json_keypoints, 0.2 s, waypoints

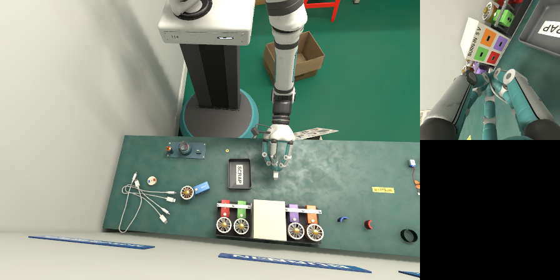R 544 356 899, 92 1 -40, -36 45 -82, 1, tips 0 -8 146, 10 -3 146, 6 7 146, -5 7 144, -8 -2 146. Base. Camera 775 255 1681, -36 -18 -92, -16 98 -13
{"arm": {"points": [433.6, 353.9, 947.1, 547.3, 350.9, 907.5, 539.7, 360.2, 890.5], "thumb": [0.0, -7.7, 145.6], "index": [10.2, -3.0, 146.1], "middle": [5.6, 7.3, 146.0], "ring": [-5.1, 6.6, 144.4], "little": [-7.8, -2.0, 146.5]}, "base": [0.0, 0.0, 0.000]}

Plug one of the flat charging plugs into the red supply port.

{"arm": {"points": [463.8, 351.5, 922.2, 577.9, 352.7, 883.7, 570.9, 363.6, 868.5], "thumb": [0.0, -0.9, 141.8], "index": [-1.8, 0.3, 138.9], "middle": [-1.8, -2.2, 139.2], "ring": [0.3, -0.3, 139.3], "little": [4.5, 1.1, 138.5]}, "base": [0.1, -0.1, 0.000]}
